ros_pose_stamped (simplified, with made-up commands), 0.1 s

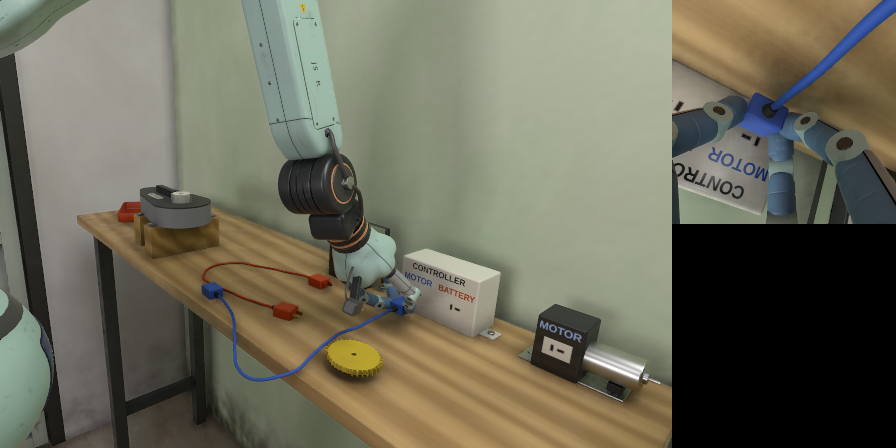R 491 -230 39, 63 -7 -77, 10 99 -1, 14, tips 0 -36 146, 5 0 148, -5 0 148. Base. Camera -72 -582 335, 74 62 -26, 65 -76 5
pose: {position: {x: 0.4914, y: -0.2300, z: 0.0386}, orientation: {x: 0.048, y: 0.941, z: -0.022, w: 0.335}}
gripper: {position: 0.0143}
thumb: {thumb_x: 0.0000, thumb_y: -0.0358, thumb_z: 0.1459}
index: {index_x: 0.0049, index_y: 0.0003, index_z: 0.1476}
middle: {middle_x: -0.0047, middle_y: 0.0002, middle_z: 0.1476}
base: {forward: 0.0000, left: 0.0000, turn_left: 0.000}

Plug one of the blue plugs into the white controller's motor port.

pose: {position: {x: 0.4983, y: -0.2267, z: 0.0426}, orientation: {x: 0.046, y: 0.941, z: -0.015, w: 0.334}}
gripper: {position: 0.0340}
thumb: {thumb_x: 0.0000, thumb_y: -0.0119, thumb_z: 0.1374}
index: {index_x: -0.0273, index_y: -0.0158, index_z: 0.1185}
middle: {middle_x: 0.0272, middle_y: -0.0159, middle_z: 0.1185}
